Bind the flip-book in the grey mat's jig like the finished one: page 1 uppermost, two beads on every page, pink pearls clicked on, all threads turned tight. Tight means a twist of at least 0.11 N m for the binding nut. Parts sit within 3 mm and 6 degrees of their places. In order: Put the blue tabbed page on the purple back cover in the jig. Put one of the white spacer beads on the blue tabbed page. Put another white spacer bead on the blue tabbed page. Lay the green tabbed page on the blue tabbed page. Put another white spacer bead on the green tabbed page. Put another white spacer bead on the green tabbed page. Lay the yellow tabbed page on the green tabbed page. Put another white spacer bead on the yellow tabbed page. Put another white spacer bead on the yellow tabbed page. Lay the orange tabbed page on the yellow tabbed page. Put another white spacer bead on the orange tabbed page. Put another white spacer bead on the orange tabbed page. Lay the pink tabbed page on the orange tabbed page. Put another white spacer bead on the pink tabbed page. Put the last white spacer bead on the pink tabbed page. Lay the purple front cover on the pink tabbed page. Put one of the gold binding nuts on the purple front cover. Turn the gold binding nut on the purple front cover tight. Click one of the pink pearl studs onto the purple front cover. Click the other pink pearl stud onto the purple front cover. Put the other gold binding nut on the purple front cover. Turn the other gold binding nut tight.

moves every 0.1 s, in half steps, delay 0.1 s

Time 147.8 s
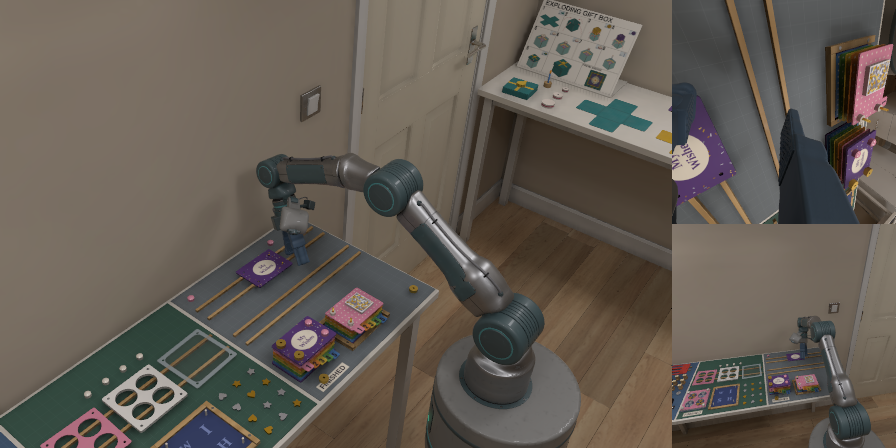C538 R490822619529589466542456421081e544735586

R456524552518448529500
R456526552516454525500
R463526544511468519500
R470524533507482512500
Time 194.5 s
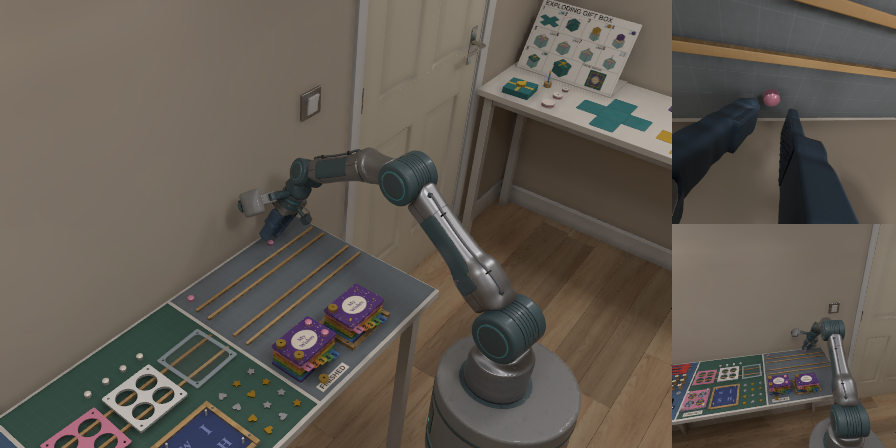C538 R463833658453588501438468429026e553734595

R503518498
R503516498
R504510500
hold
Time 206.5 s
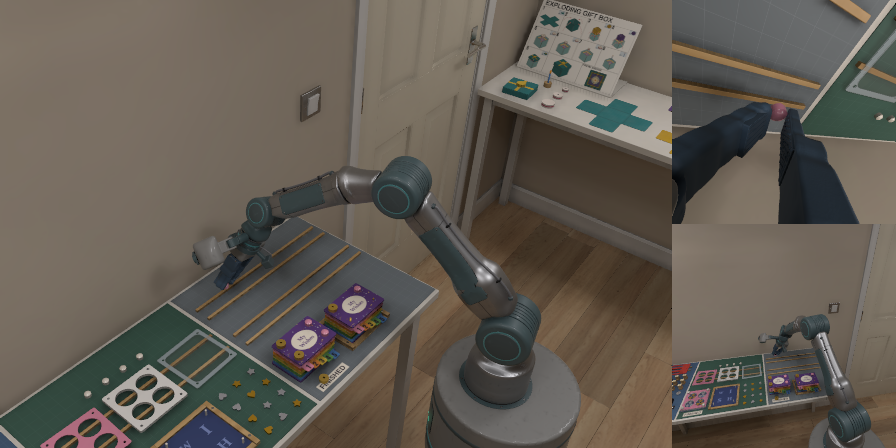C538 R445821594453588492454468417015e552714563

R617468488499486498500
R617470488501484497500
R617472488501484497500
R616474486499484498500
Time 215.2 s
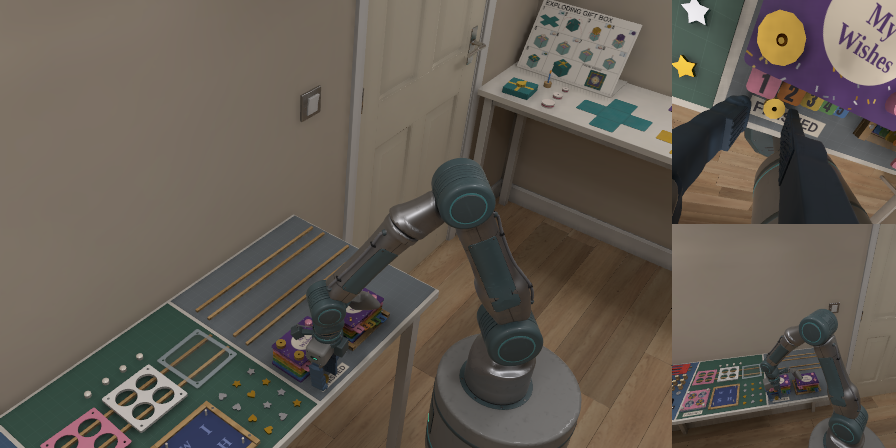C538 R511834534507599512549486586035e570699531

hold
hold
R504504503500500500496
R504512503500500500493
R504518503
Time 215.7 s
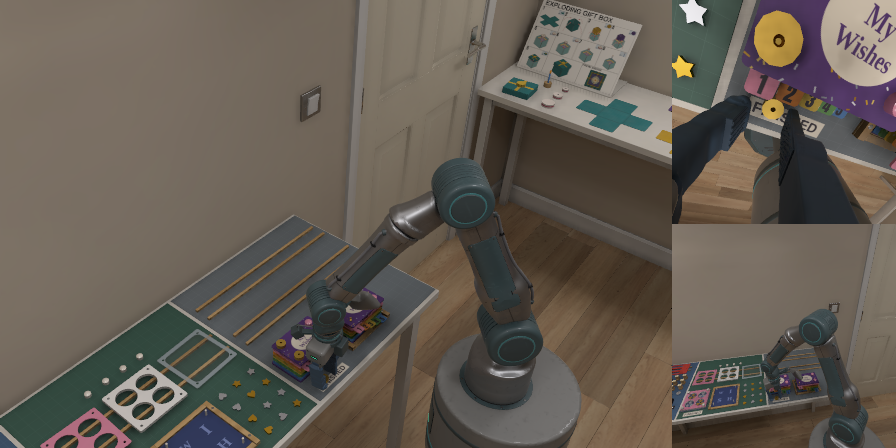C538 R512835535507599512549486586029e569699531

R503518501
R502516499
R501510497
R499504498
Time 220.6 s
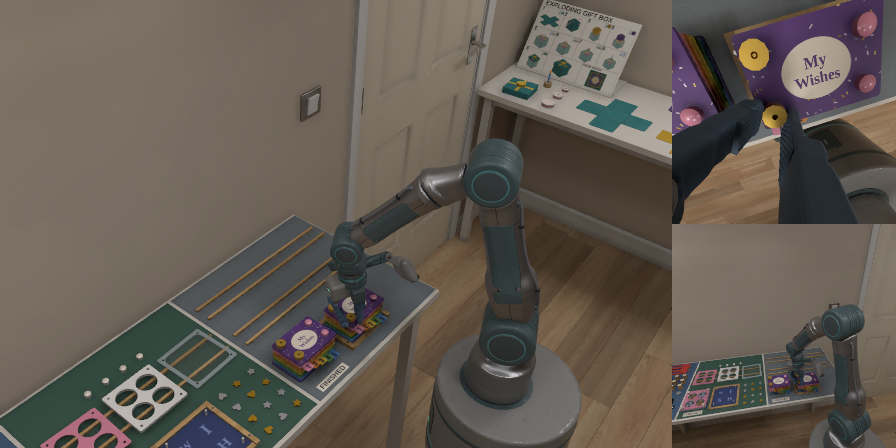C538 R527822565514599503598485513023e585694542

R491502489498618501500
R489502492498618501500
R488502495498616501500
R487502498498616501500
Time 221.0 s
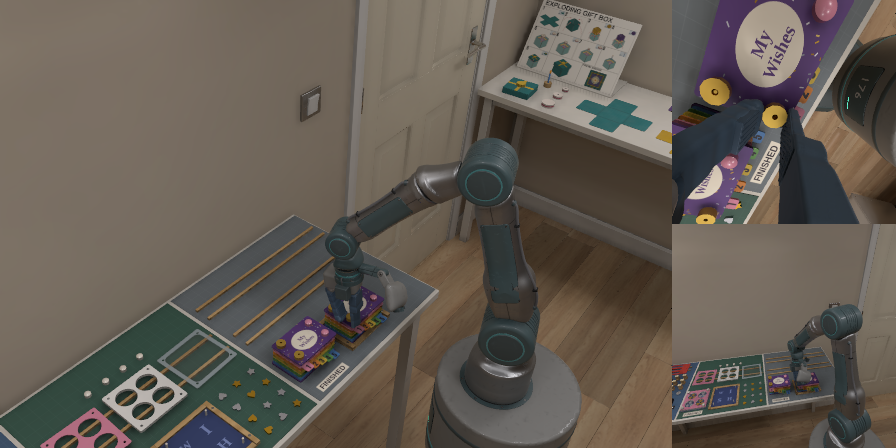C538 R525822563512599492575485436023e584695544

R487502501498616501500
R487502505499618503500
R488502507499618503500
R490502510499616503500
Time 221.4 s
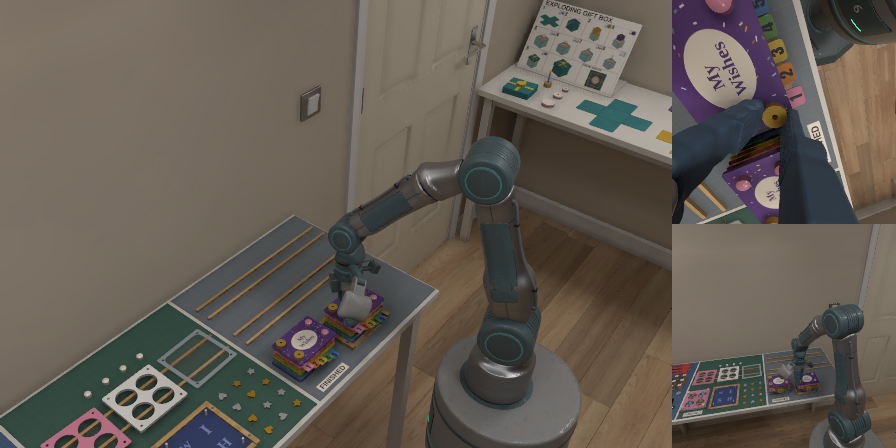C538 R521822564501599486492486401023e586694545

R493502513499616503500
R494502515499616503500
R498502517499618503500
R503502517501618502500
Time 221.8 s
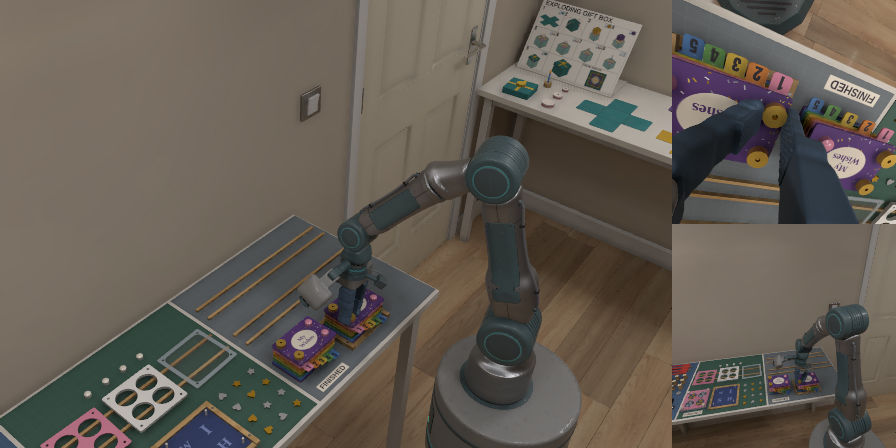C538 R520822566490599490422486440023e590693544

R504502516501616502500
R508502514501614502500
R510502513501612502500
R513502511501608502500
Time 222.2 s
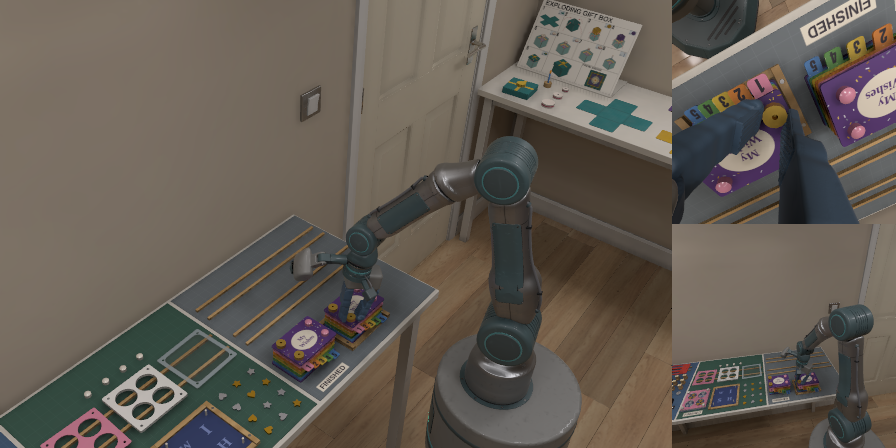C538 R520822569486599500401486507023e593692542

R514502508501606502500
R515502506500606500500
R515502503500606500500
R516502500500608500500
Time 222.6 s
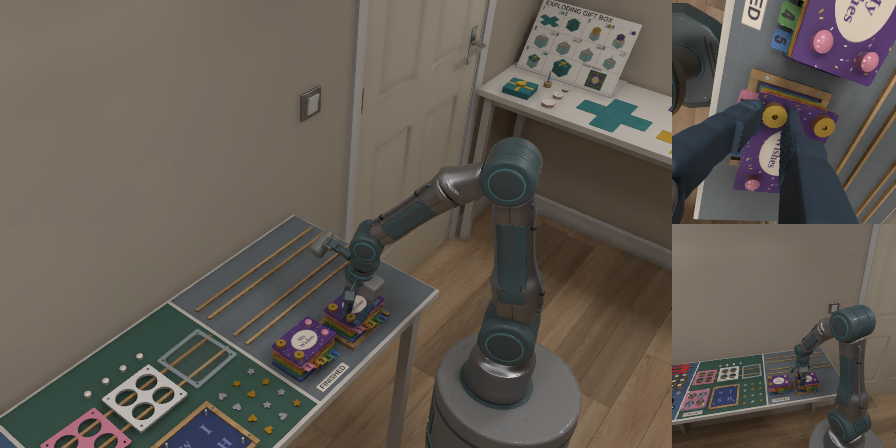C538 R523822571489599510433486573023e594692540

R517502497500612500500
R514502497500592500510
R508502498500548500507
hold
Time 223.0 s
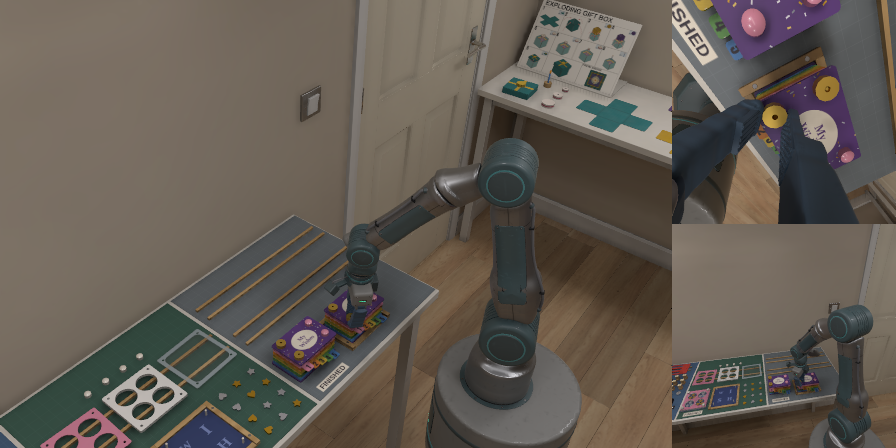C538 R525822570498599515495485599023e592692540

hold
hold
hold
R494496501502474499500
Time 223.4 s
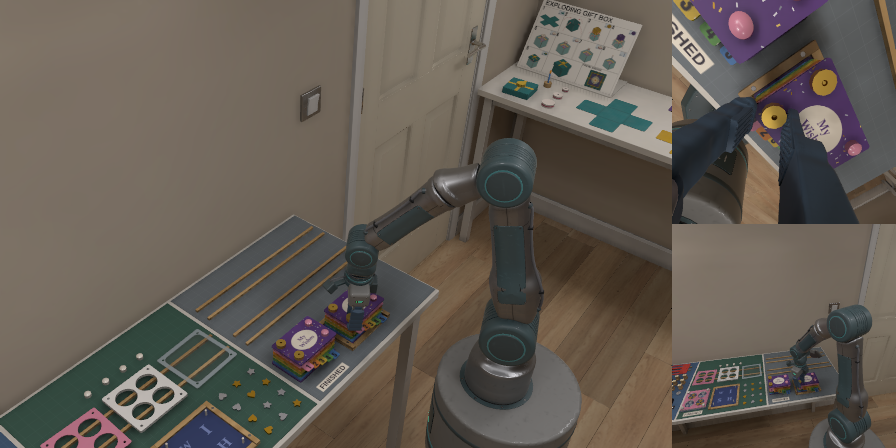C538 R525822570498599514497485599030e592692540

R479492500501428497500
R474492498501392497500
R481494495499382498500
R490496490500384500500
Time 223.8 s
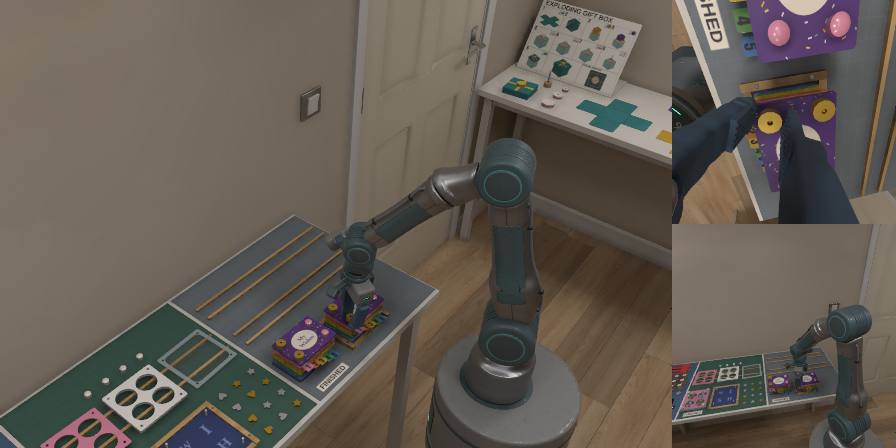C538 R521822570492599511438487577030e592692540

R493496488501388502500
R497498486501390502500
R498498485500390500500
R500498484500388500500
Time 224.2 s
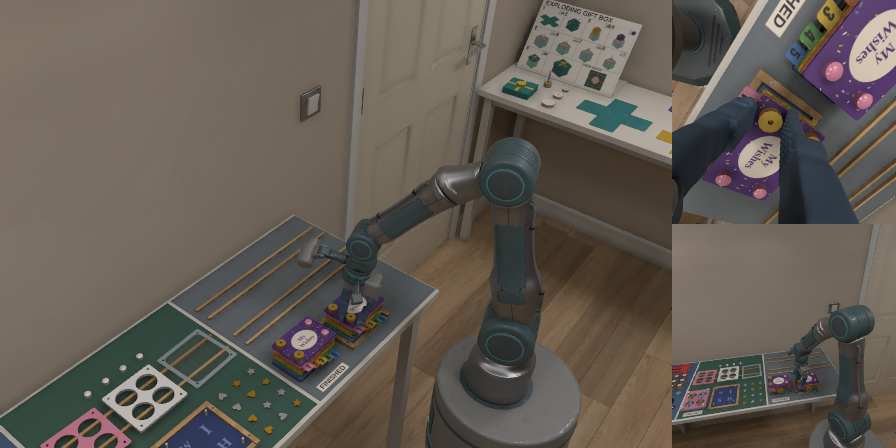C538 R520822567487599502401486510030e593692541

R503498485500384500500
R507498484500380500500
R513498486500378500500
R515498489500378500500
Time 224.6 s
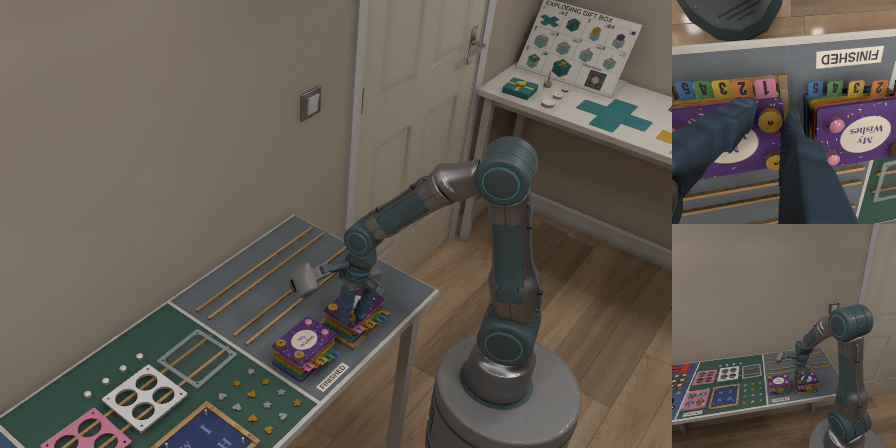C538 R521821564490599491427486433030e592693542

R516498491500378500500
R518498495501378497500
R519500496501380497500
R519498501502380499500
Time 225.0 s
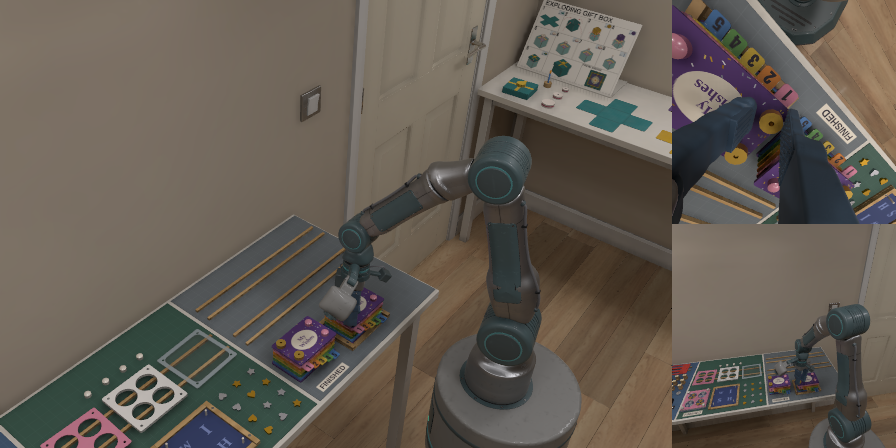C538 R524821563500599486504486401030e588693544

R518498504500378500500
R516498507501378497500
R511500512501380497500
R511498515502380499500
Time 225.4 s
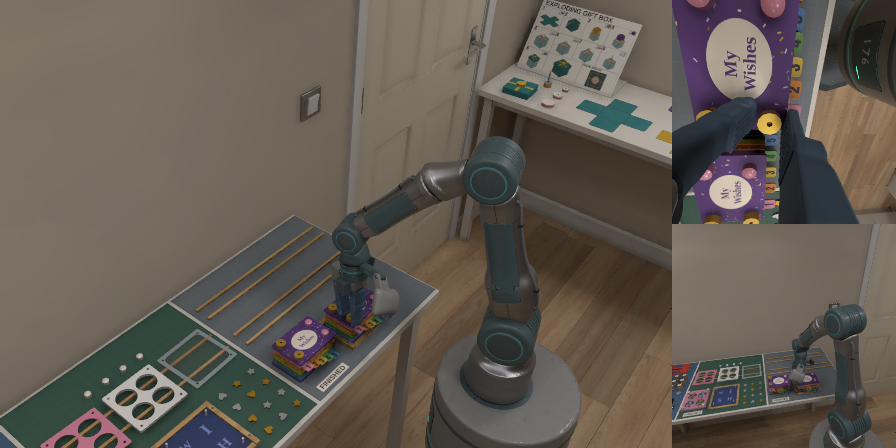C538 R527822565511599491578486439030e586694544

R509498516502380499500
R506498515502378499500
R499498514502378499500
R496498514502380499500
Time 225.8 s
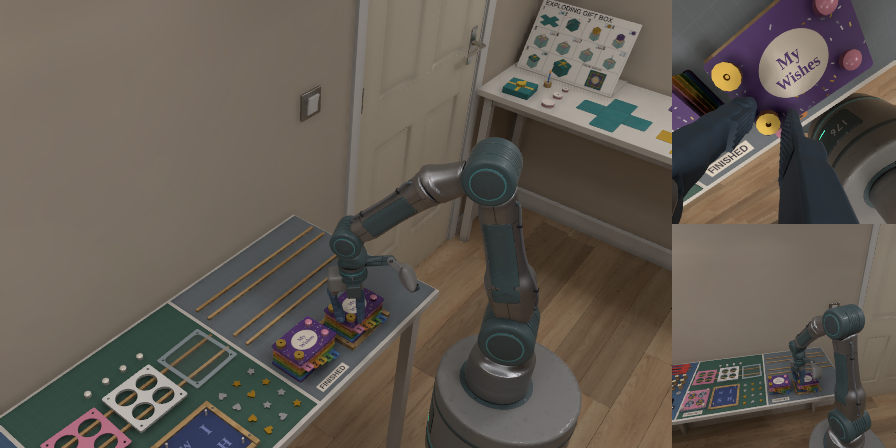C538 R527822568513599504594487531030e586694543

R493496513502380499500
R491498512502384499500
R490498506503412501500
R493500499503444501491
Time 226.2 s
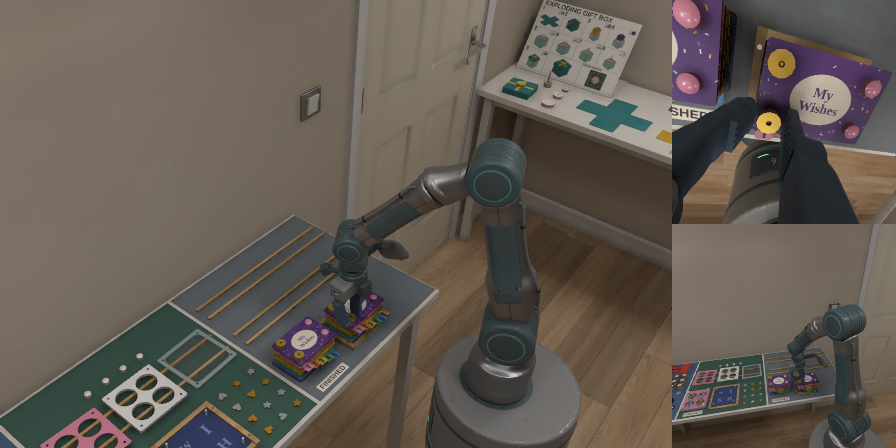C538 R525822570507599512551486585030e587693542

R498500497500474500500
hold
R500498500
hold
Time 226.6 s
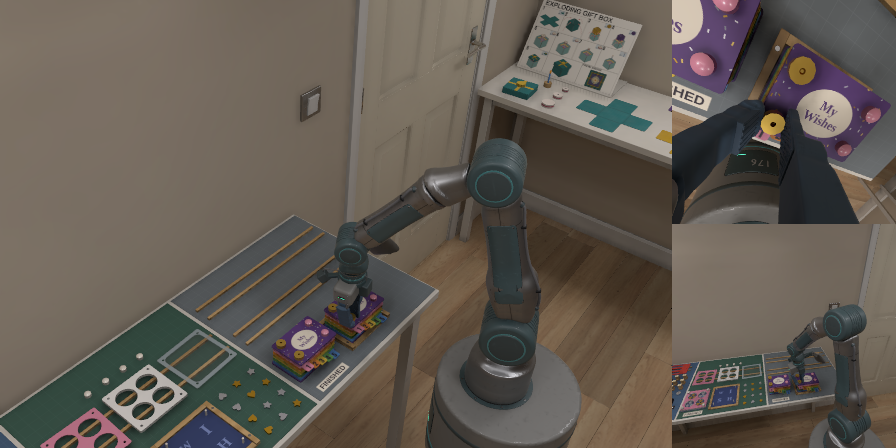C538 R525822570507599512544486589022e588693541

hold
R505496497501550502500
R510496494501600502500
R510496490498624501500
R509498488498624501500
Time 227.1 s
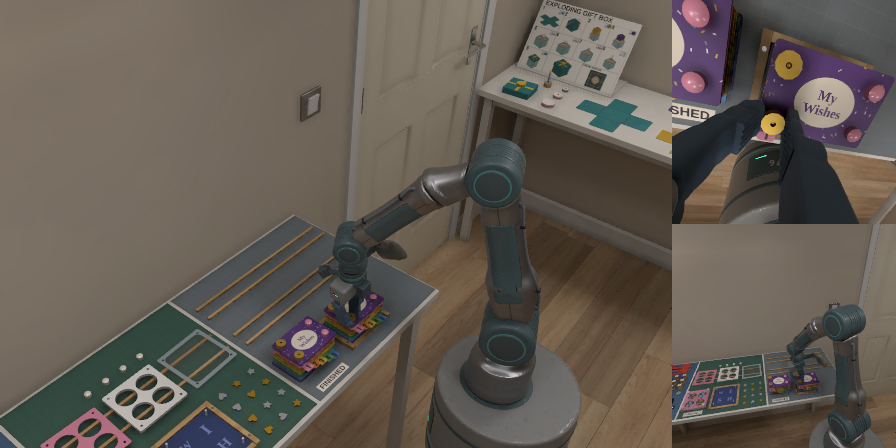C538 R526822569511599509578486561022e586694542

R507498487498624501500
R504498486498624501500
R499498487498624501500
R498498488498624501500
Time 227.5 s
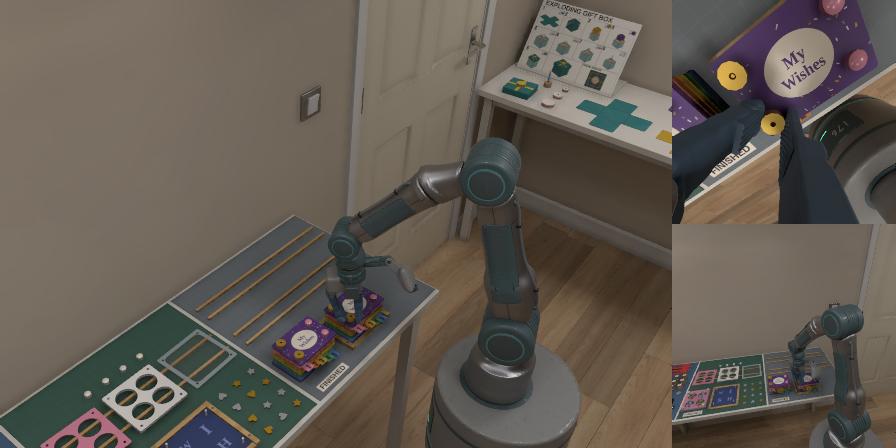C538 R527822566513599497597487478022e585694544

R494498490498624501500
R492496490498624501500
R492498493498624501497
R491498496498624501508
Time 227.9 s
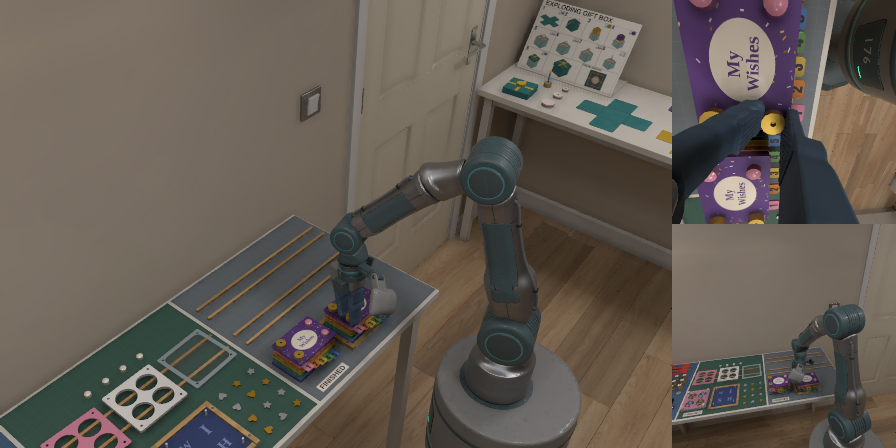C538 R525822564505599487533486407022e586694544

R490496499499624503500
R489496501499624503500
R489496504501624502500
R490498506500624500500
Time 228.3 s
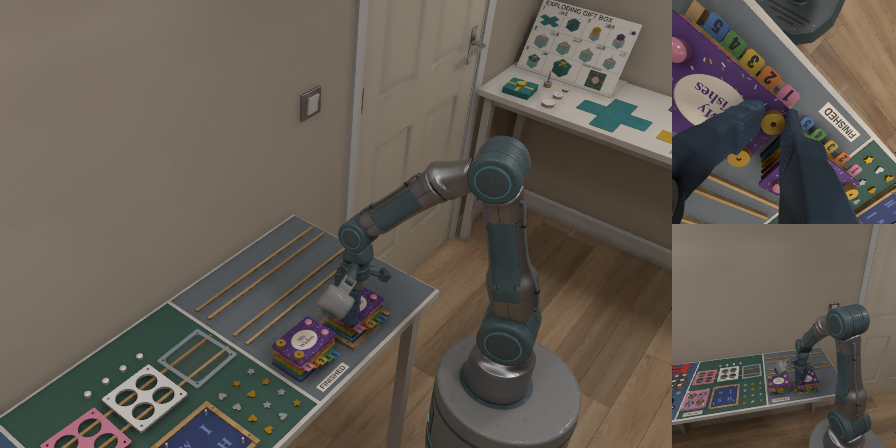C538 R522822564494599487458486410022e590693543

R491498509499622503500
R494496510499620503500
R497496511501616502500
R500496512500614500500
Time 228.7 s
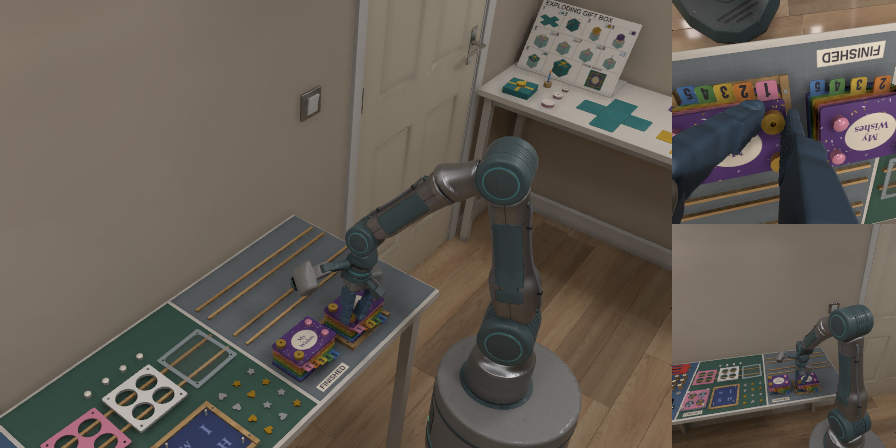C538 R521822566487599496404486474022e593692541

R501496511501614502500
R504496511501614502500
R506496510500612500500
R508498510498612501500
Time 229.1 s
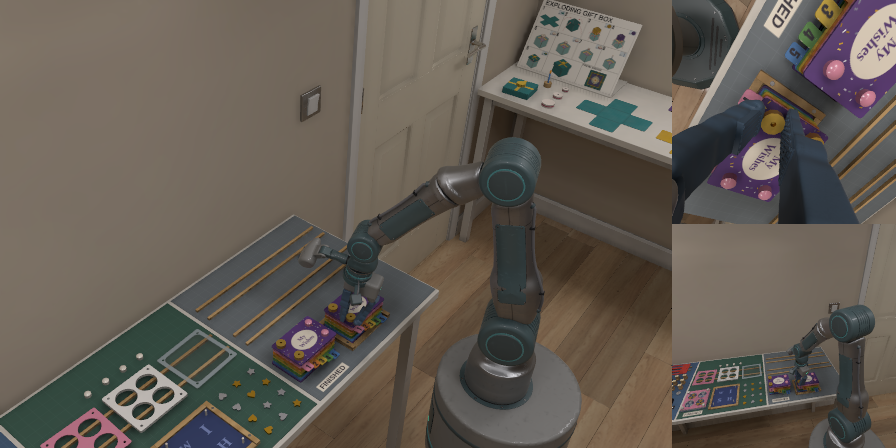C538 R521822568488599507415486551022e593692540

R509498509498616501500
R513498507500620500500
R512498505500604500510
R508498502500560500508
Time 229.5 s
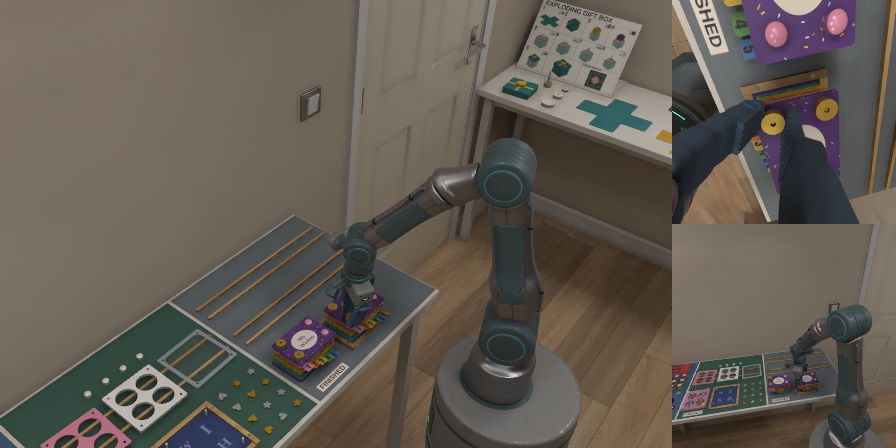C538 R523822570497599514480486597022e591693540

hold
hold
R499498498500482500500
R493496499500436500500
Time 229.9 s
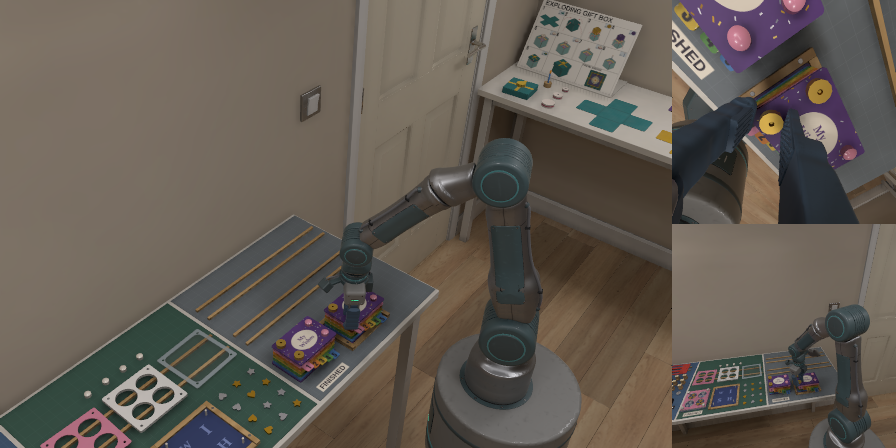C538 R523822570499599514495486599030e590693541

R488496500502398499500
R489496497502384499500
R490496490500384500500
R492496486500386500500
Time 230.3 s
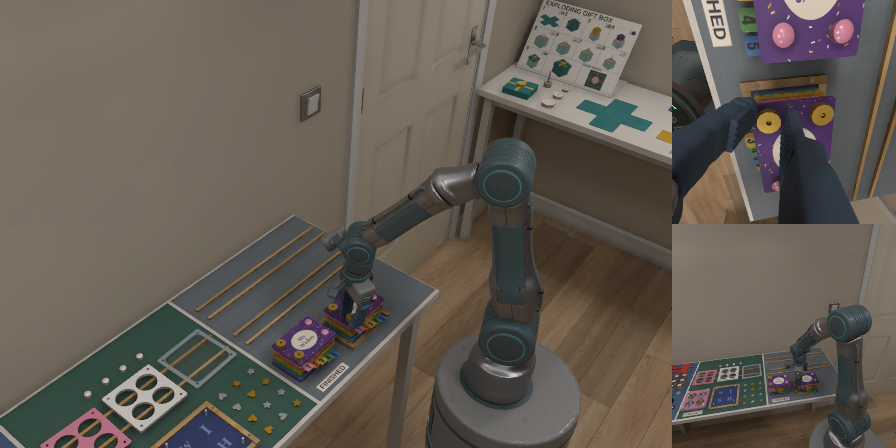C538 R521822570491599510433486573030e592692541

R497498486501386502500
R500498484501386502500
R503498485500386500500
R505498484500384500500
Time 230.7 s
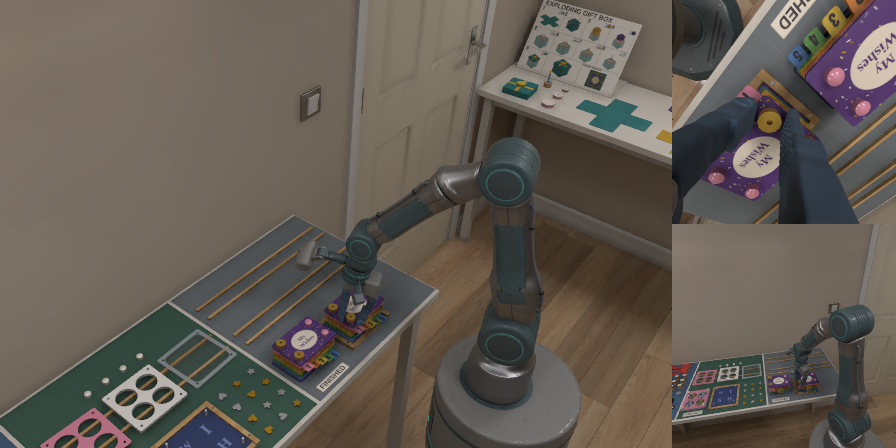C538 R520821567486599501401486502030e593692541

R506500485500382500500
R510498485500380500500
R514498488501376497500
R516498491501376497500
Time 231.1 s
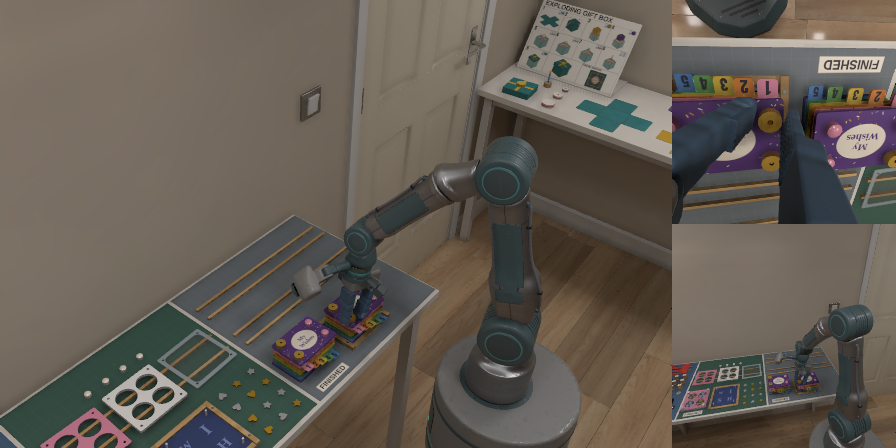C538 R521821564490599490433486427030e591693543

R518498495499374498500
R520498498499374498500
R519498501500376500500
R519500505502376499500
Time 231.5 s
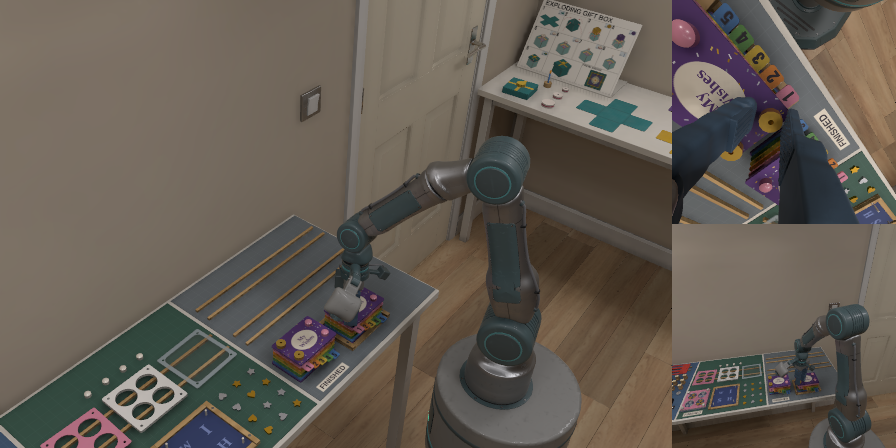C538 R525821563503599487526486404030e588694544

R517498509501376497500
R513498511501376497500
R510498513502376499500
R506498515502374499500
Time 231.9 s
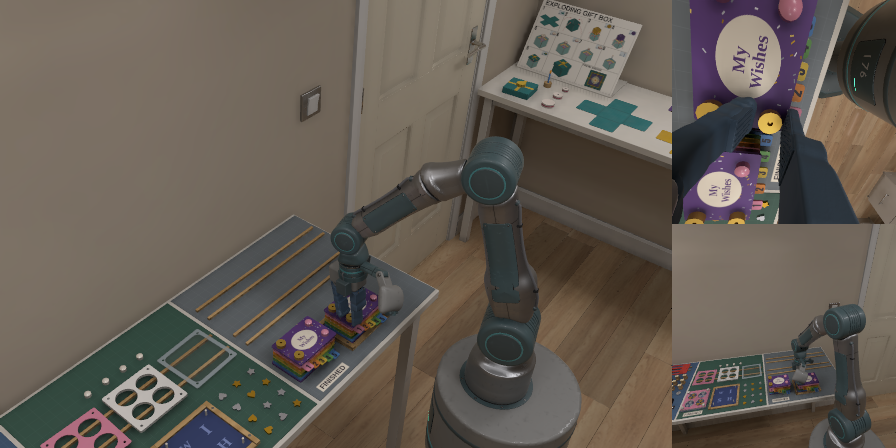C538 R527821565512599493586486450030e586694544

R504498516502374499500
R500498516502376499500
R497498515502378499500
R492498511502398499500
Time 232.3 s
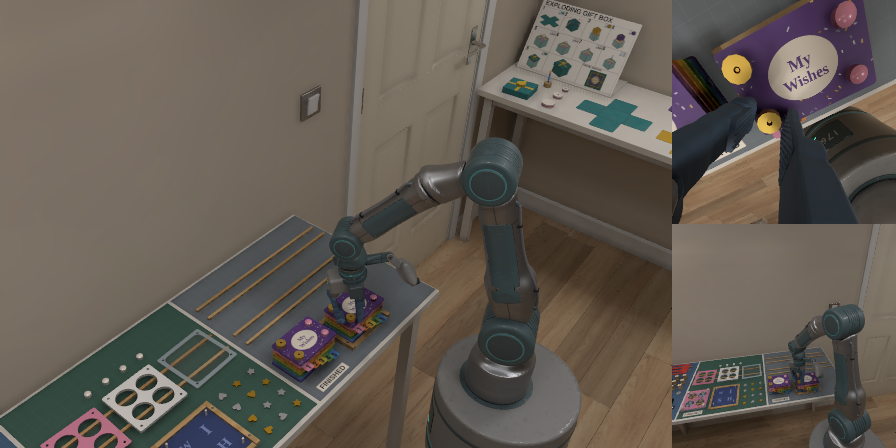C538 R527822568513599505592487536030e586694542

R490500503502430499491
R493500499502462499500
hold
R502498499501498502500
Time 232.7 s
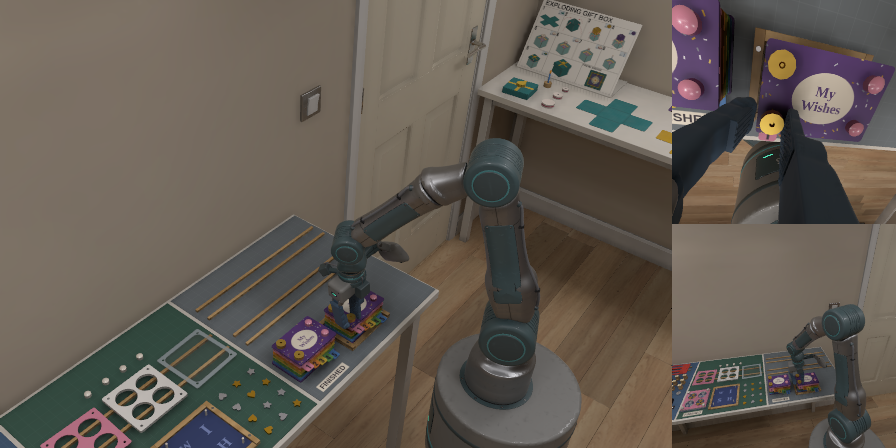C538 R525822569510599510567485573022e586694542

hold
hold
R502496499500508500500
R507496496498548501500
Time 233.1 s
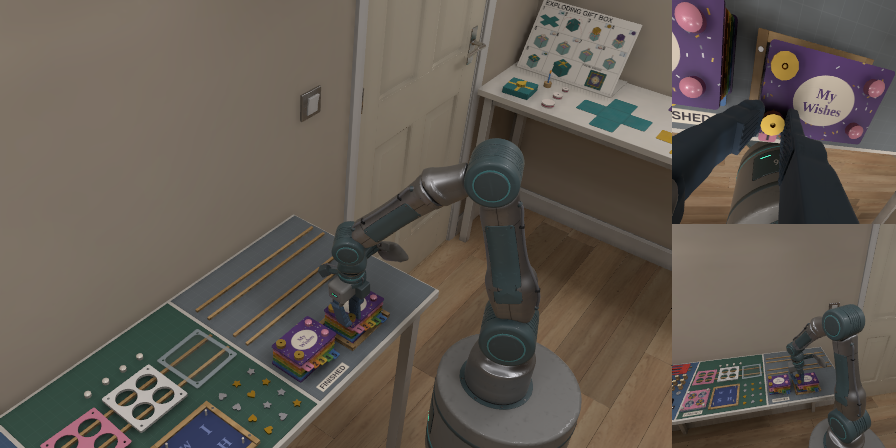C538 R525822569510599511567486573022e586694542

R510496492498592501500
R508498489498614501500
R507498487500618500500
R504498486500618500500
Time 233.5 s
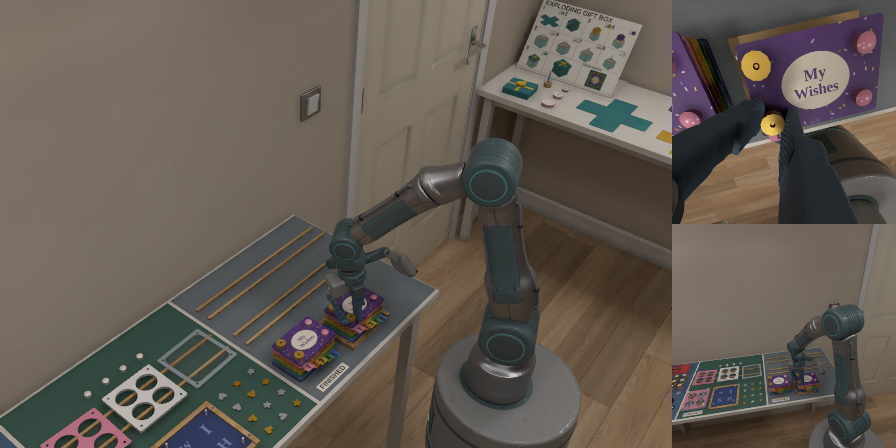C538 R526822568513599503597486519022e585694543

R501498486498618501500
R498498488498618501500
R496496489498618501500
R492496490498618501500
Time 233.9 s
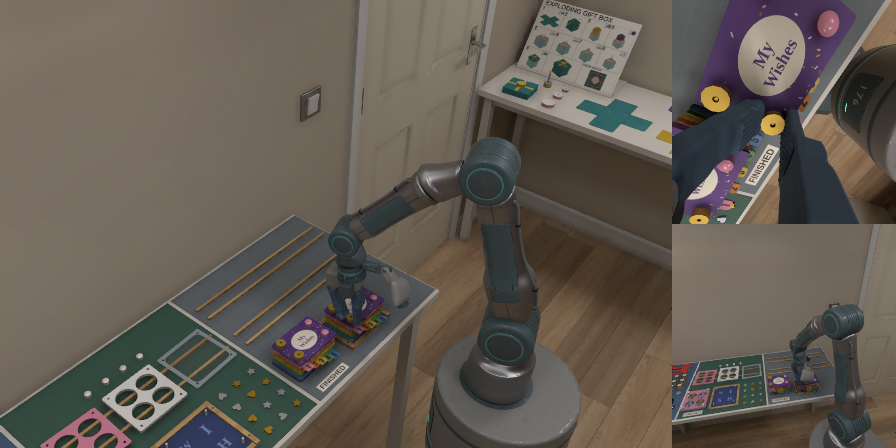C538 R526822565511599492578486439022e585694544

R491498491498618501500
R490498494499618503500
R489498497499618503500
R489496501499618503500
